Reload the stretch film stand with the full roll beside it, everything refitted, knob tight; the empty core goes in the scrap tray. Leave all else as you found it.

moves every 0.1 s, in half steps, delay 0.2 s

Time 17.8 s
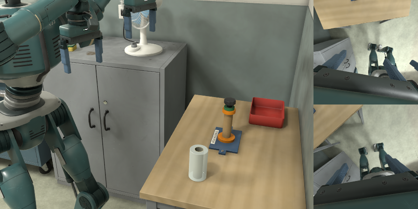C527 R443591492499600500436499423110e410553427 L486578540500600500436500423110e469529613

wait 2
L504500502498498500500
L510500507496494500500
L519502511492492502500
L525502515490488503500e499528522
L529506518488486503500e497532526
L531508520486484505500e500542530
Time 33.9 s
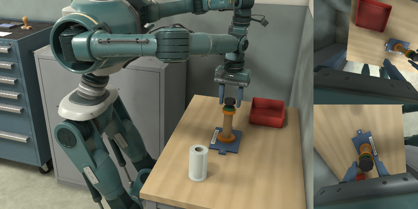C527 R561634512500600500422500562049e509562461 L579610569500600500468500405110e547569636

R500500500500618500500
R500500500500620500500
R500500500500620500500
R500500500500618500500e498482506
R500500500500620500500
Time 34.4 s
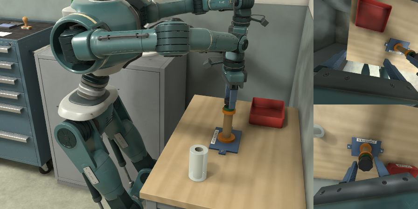C527 R561634512500600499507501600049e509560462 L579610569500600500468500405110e547569636

R500500500502618500500
R500500500500618500500
R500500500500620500500
R500500500500616500500
R500498500502592500500
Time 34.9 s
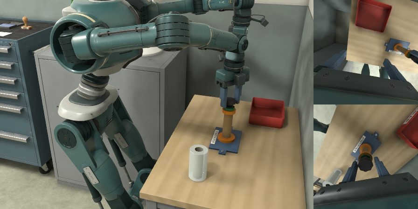C527 R561634512500600500591500541049e509556463 L579610569500600500468500405110e547569636

R500500500500560500460
R500500500500530500460
R500500500500510500460
R500500500500502500460
hold
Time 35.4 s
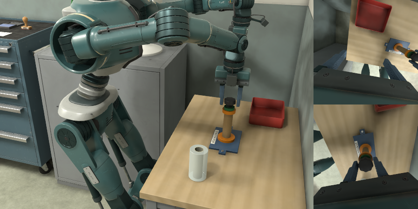C527 R561634512500600499596500472041e508553465 L579610569500600500468500405110e547569636

hold
R502500500500492500500
R502500500500450500500
R502500500500404500500e500508494
R502500500500380500500
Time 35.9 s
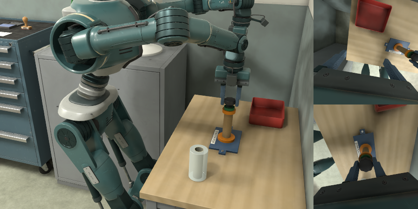C527 R561634512500600499597500476038e508554465 L579610569500600500468500405110e547569636

R502500498500376500500
R502500498500374500500
R502500498500376500500
R502500500500376498500
R502500500498374498500
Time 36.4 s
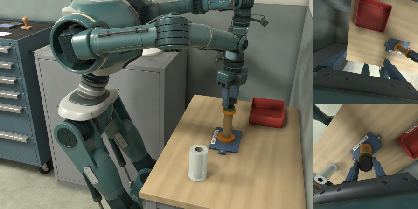C527 R561634512499600500568501574038e509557463 L579610569500600500468500405110e547569636

R502500500498378498500
R502500500500376500500
R502500500500374500500e500506498
R502500500500376498500
R502500500500378498500
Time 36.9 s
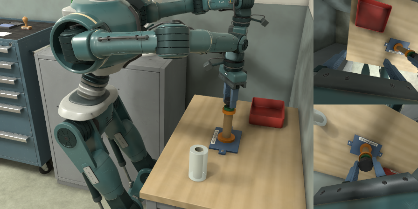C527 R561633512499600500462500593038e509562461 L579610569500600500468500405110e547569636

R502500500500376498500
R502500500498378498500
R502500500498376498500
R502500500500376498500
R502500500500376498500
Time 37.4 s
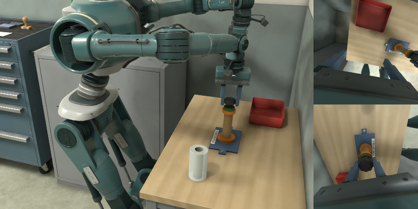C527 R561633512499600500400499507038e509564460 L579610569500600500468500405110e547569636

R502500500500376498500
R502500500500376498500
R500500500500378498500e498500496
R500500500500378500500
R500500500500376500500
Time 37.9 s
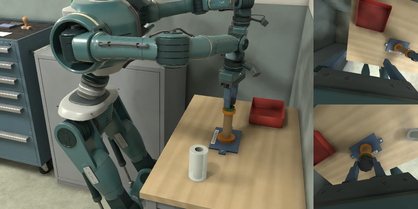C527 R561633512500600499460499408038e509567460 L579610569500600500468500405110e547569636

R500500500500384500500
R500500500500426500500
hold
hold
hold
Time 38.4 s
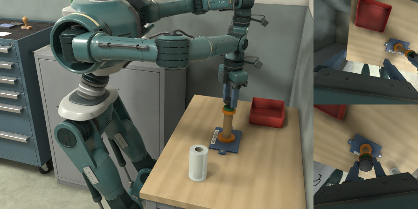C527 R561633512500600499536499407038e509568460 L579610569500600500468500405110e547569636

R500500498500500500511
hold
hold
hold
R500500502500526500500
R500500500500572500500
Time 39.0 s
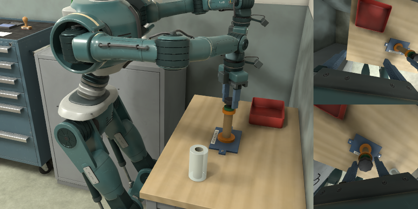C527 R561633512500600499536499407049e509568459 L579610569500600500468500405110e547569636

R500500500500606500500
R500500500502616500500e500486502
R500500502502618500500
R500498502500620500500
R500500500500620500500
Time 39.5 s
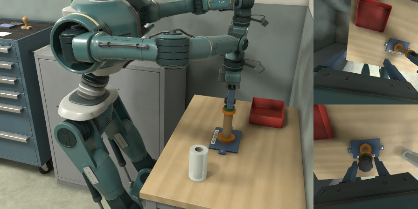C527 R561633512500600499472499404049e509567460 L579610569500600500468500405110e547569636

R500500500500620500500
R500500500502620500500
R500500500502618500500
R500500500500618500500
R500500500500618500500
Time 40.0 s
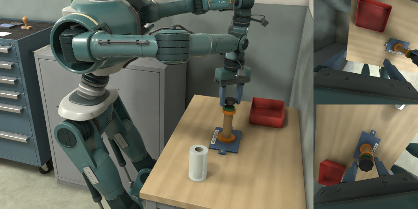C527 R561633512500600500402500481049e509565460 L579610569500600500468500405110e547569636

R500500500500618500500
R500500500500620500500e500484506
R500500500500620500500
R500500500500618500500
R500500500502618500500
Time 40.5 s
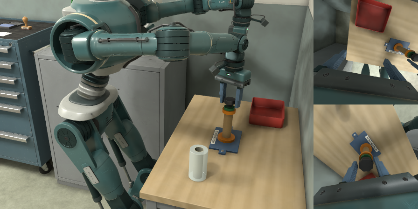C527 R561633512500600499437500577049e509562461 L579610569500600500468500405110e547569636

R500500500500618500500
R500500500500618500500
R500500502500620500500e501480510
R500500500500620500500
R500500500500620500500
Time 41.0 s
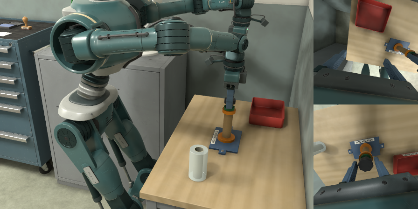C527 R561633512500600499538501593049e509559462 L579610569500600500468500405110e547569636

R500500500502618500500
R500500500502620500500
R500500500500604500500
R500498502500578500500
R500500500500546500460
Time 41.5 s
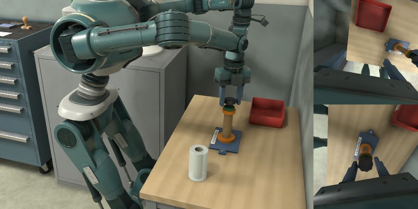C527 R561633512500600500600500510049e508555464 L579610569500600500468500405110e547569636

R500500500500520500460
R500500500500504500460
R500500500500500500460
hold
hold
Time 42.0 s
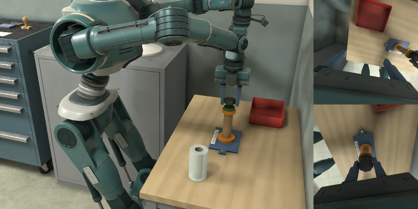C527 R561633512500600499596500471039e508553465 L579610569500600500468500405110e547569636

R502500500500472500500
R502500500500426500500
R502498500500390500500
R502498500500378500500
R502498500500376500500
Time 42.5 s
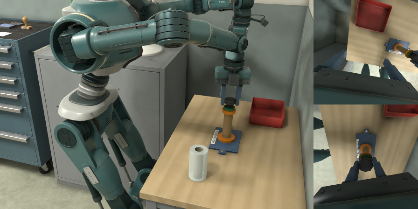C527 R561633512500600500600500505038e508554464 L579610569500600500468500405110e547569636

R502498500500376500500e500510496
R502498500498376500500
R502498500498376498500
R502498500500376498500
R502498500498376500500
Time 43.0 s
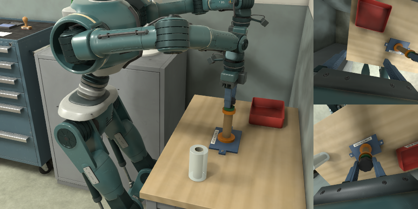C527 R561633512500600500528500596038e508559462 L579610569500600500468500405110e547569636

R502498500498378500500
R502498500500378498500
R502498500500378498500
R502498500500376498500e500502498
R502498500500378498500
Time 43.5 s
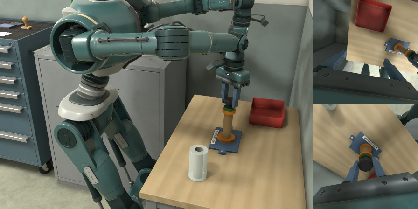C527 R561633512499600500434500575038e509563461 L579610569500600500468500405110e547569636

R502498500500378498500
R502498500500378498500
R502498500500378498500
R502498500500376498500
R502498500500378498500
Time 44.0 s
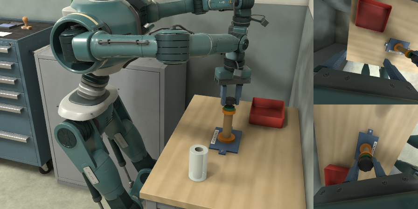C527 R561633512499600500404499473038e509565460 L579610569500600500468500405110e547569636

R502498500500376498500
R502498500500376498500
R500498500500376498500
R500498500500376498500e498500496
R500498500500402500500
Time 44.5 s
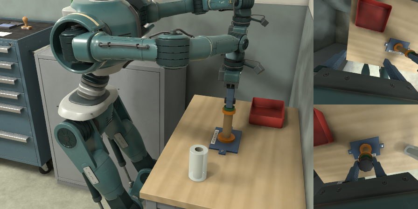C527 R561633512499600499482499402038e509568460 L579610569500600500468500405110e547569636

R500498500500450500500
hold
hold
R500498498500500500511
hold
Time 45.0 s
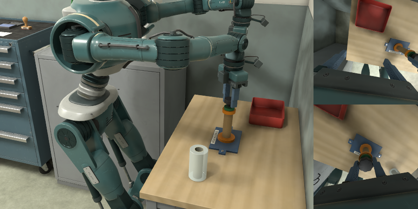C527 R561633512500600499536499407038e509568460 L579610569500600500468500405110e547569636

hold
R500502500
R500502500500508500500
R500502502500548500500
R500500500500592500500
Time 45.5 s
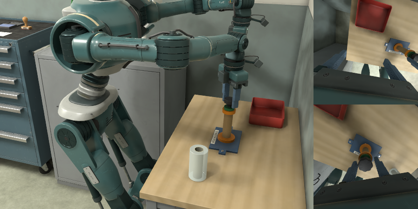C527 R561633512500600499535499406049e509568459 L579610569500600500468500405110e547569636

R500500500502614500500
R500500500502618500500
R500500500500618500500e502488506
R500500502500618500500
R500500502502618500500
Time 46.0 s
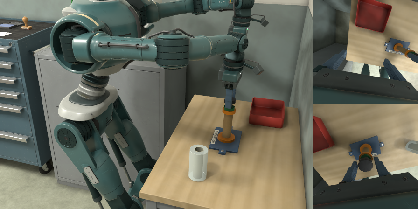C527 R561633512500600499442499418049e509566460 L579610569500600500468500405110e547569636

R500500500502618500500
R500500498500618500500
R500500500500618500500
R500500502500618500500e498486502
R500500500502620500500
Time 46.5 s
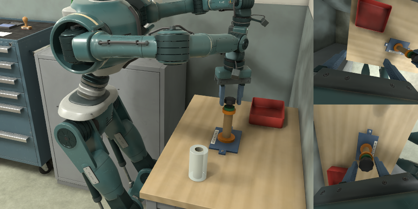C527 R561633512500600499400500501049e509565460 L579610569500600500468500405110e547569636

R500498500500618500500
R498500500500618500500
R500500502500618500500
R500500500502618500500e498486502
R500500500502620500500
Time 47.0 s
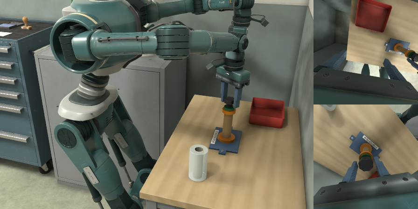C527 R561633512500600499454501589049e509562461 L579610569500600500468500405110e547569636

R500500500500618500500
R500500500500618500500
R500498500500620500500
R500500500500620500500e498480508
R500500500500612500500
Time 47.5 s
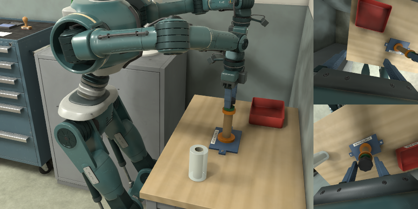C527 R561633512500600500557500582049e509559462 L579610569500600500468500405110e547569636

R500500500500588500500
R500500500502560500460
R500500500500532500460
R500500500500510500460
R502500502500500500461
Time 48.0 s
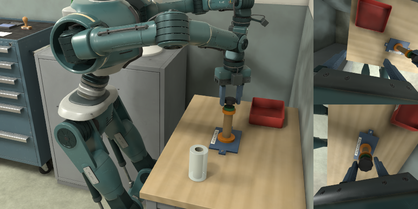C527 R561633512500600500599500517042e508555464 L579610569500600500468500405110e547569636

R502500502500492500500
R502500502500450500500
R502500502500404500500
R500500502500380500500
R500500502500374500500
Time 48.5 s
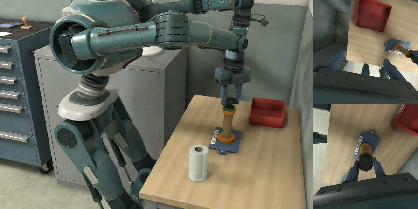C527 R561633512500600499589501546038e508557463 L579610569500600500468500405110e547569636

R500500500500374500500
R500500500500376500500
R500500500500378500500e500508496
R500500500500378500500
R500500500498376500500
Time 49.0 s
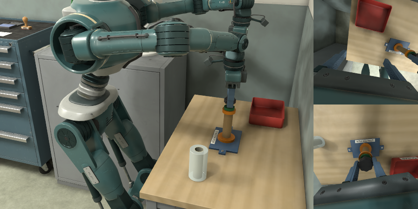C527 R561633512500600500507500600038e509560461 L579610569500600500468500405110e547569636

R500500500498376500500
R500500498498376500500
R500500498498376498500
R500500498500376498500
R502500498500378498500
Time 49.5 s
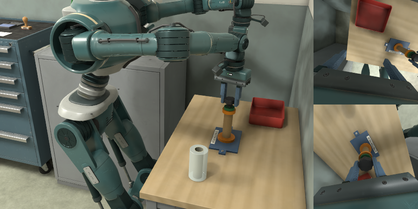C527 R561633512499600500413499549038e509563461 L579610569500600500468500405110e547569636

R502500498498378498500e500502500
R502500498498378498500
R502500498500378498500
R502500498500378498500
R502500498500376498500
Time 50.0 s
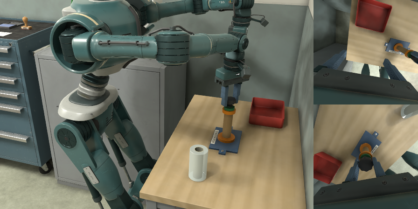C527 R561633512499600499418499443038e509566460 L579610569500600500468500405110e547569636

R502500498500376498500
R502500498500376498500
R502500500500384500500
R502500500500428500500
R502500500500472500500
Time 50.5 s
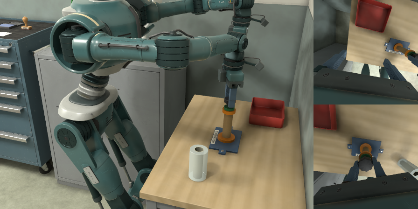C527 R561633512500600499515499401038e509568459 L579610569500600500468500405110e547569636

hold
hold
R502500500502500500511
hold
hold
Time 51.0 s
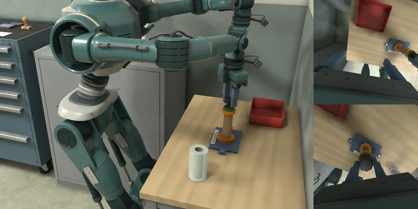C527 R561633512499600499537499407038e509569460 L579610569500600500468500405110e547569636

hold
R500500500500510500500e500488502
R500500500500550500500e500488502
R500498500500592500500
R500500502500614500500
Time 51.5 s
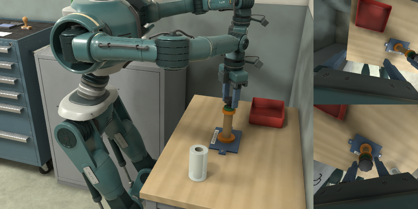C527 R561633512499600500531500405049e509568459 L579610569500600500468500405110e547569636

R500500500500618500500
R500500500500620500500
R500500500500620500500
R500500500500620500500
R500500500500620500500
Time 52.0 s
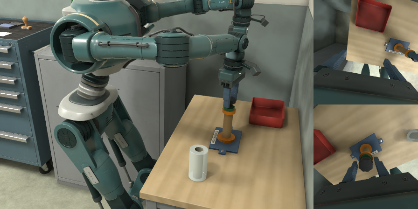C527 R561633512500600499434499425049e509566460 L579610569500600500468500405110e547569636

R500500500500620500500e498484502
R500500500502620500500
R500500500502620500500
R500500500500620500500
R500500500500620500500
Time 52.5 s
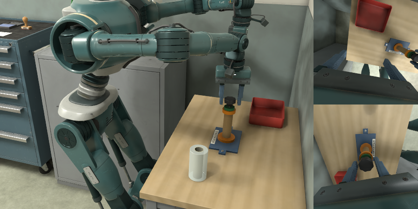C527 R561633512500600500403500524049e509564460 L579610569500600500468500405110e547569636

R500500500500620500500
R500500500500620500500
R500500502500618500500
R500500500500620500500e500482508
R500500500500620500500
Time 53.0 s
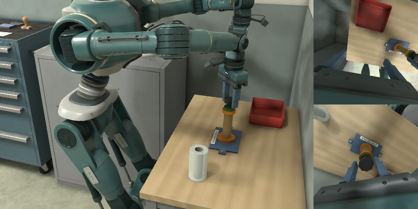C527 R561633512500600499476501597049e509562461 L579610569500600500468500405110e547569636

R500498500500620500500
R500500500502614500500
R500500500502590500500
R500500500500560500460
R500500500498530500460
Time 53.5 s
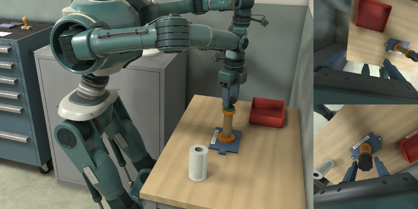C527 R561633512500600500573500569049e508558462 L579610569500600500468500405110e547569636

R500500500500510500460
R500500500500502500460
R500500502500492500500
R500500500500454500500
R500498500500412500500
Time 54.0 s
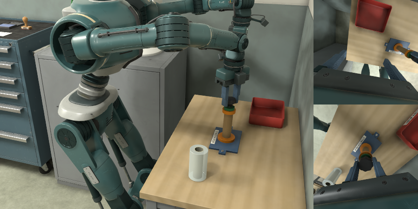C527 R561633512499600499585501553038e508557463 L579610569500600500468500405110e547569636

R500498500500390500500
R500498500500388500500
R500498500500388500500
R500498500500386500500e500508496
R500498500500388500500
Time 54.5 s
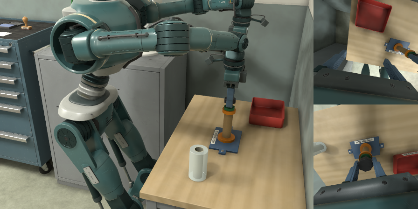C527 R561633512500600499508501600038e509561461 L579610569500600500468500405110e547569636

R500496500500388500500
R500496500500386500500
R500496500500386500500
R500496498500388498500
R500496498500388498500e500500498
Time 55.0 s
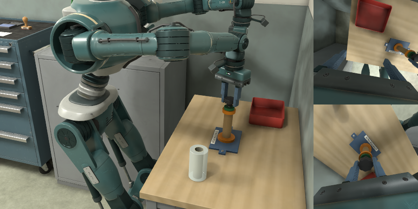C527 R561633512499600500425500566038e509563461 L579610569500600500468500405110e547569636

R502496498498386500500
R502496498498388498500
R502494498500388498500
R502494498500386498500
R502494498500388498500
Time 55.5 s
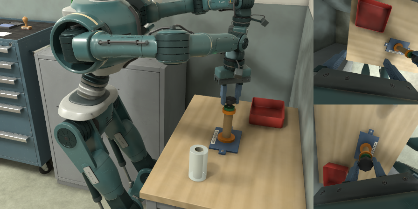C527 R561633512499600500408499460038e509565460 L579610569500600500468500405110e547569636

R502494498500388498500
R502494498500386498500
R502494498500388498500
R502492498500386498500
R502492500500394498500e500496500
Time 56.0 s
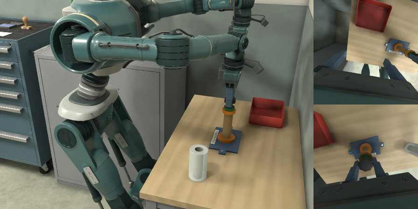C527 R561633512499600499476499403038e509567460 L579610569500600500468500405110e547569636

R502496500500432500500
R502502500500474500500
hold
hold
R502474496500506500500
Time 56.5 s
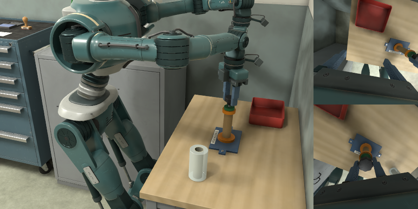C527 R561631512499600500537500407038e509567459 L579610569500600500468500405110e547569636

R501450490500510500500 L500502496500500500460
R501450476500514500500 L491508472500500500460
R500472458500516500500 L483518445500500500460
R503508436500518500500 L476528419500500500463
R504540420500518500500 L471534403
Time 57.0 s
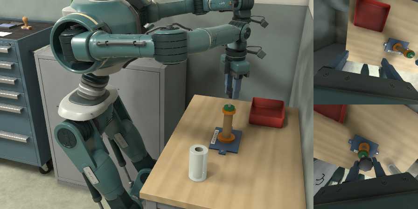C527 R561623508500600500530500404038e507564458 L578611566500600500468500405092e548569635

R505564414500518500500 L468536396
R505570414500516500500 L468536394500500500500
R505572414498516500500 L466536394
R505572412498518500500 L466534396
R505574412500518500500 L468536396
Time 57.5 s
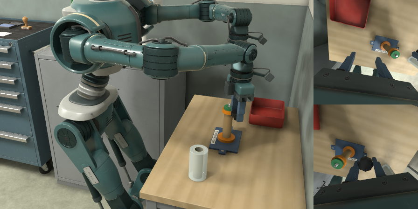C527 R562638485500600500513500401038e500571446 L569621537500600500468500405060e554573610

R505572414500516500500 L471534399
R506572416500516500500 L473528415
R504572422500518498500 L481522437
R503572444500518498500 L490510466
R502568468498516500500e500528508
